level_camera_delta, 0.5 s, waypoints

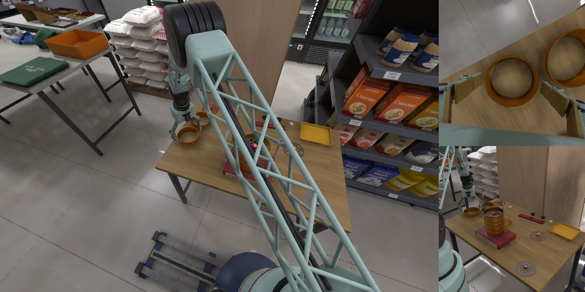R -208 817 734, 0 100 0, 80 0 59, 163. Base. Camera 854, 0 79 62, 100 0 0

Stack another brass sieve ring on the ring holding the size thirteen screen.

R500501500500500500481 B500500500
